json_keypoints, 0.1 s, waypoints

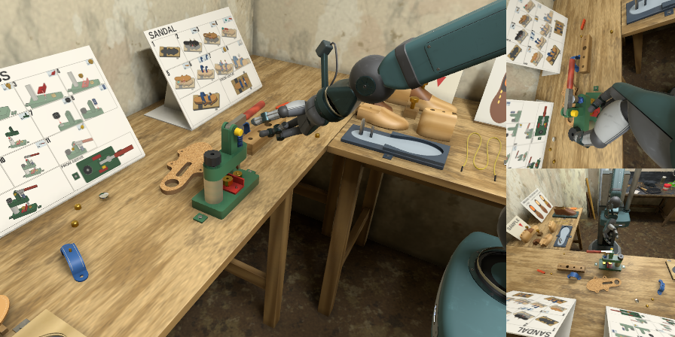R 545 -7 195, 84 45 -30, 9 -67 -74, 30, tips 16 16 125, 15 78 126, 7 44 74. Base. Camera 217 602 554, 41 -73 -55, -86 -51 3
{"arm": {"points": [444.8, -61.5, 231.3, 543.2, 9.2, 213.2, 547.7, -23.8, 176.6], "thumb": [15.6, 16.2, 124.6], "index": [15.2, 77.9, 125.6], "middle": [6.5, 43.5, 74.3]}, "base": [0.0, 0.0, 0.000]}

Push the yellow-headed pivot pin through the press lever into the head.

{"arm": {"points": [455.3, -64.4, 267.3, 527.0, 22.7, 219.5, 542.0, -17.7, 194.3], "thumb": [15.7, 15.7, 124.6], "index": [15.2, 78.1, 125.5], "middle": [6.5, 43.5, 74.1]}, "base": [0.3, 0.0, 0.000]}
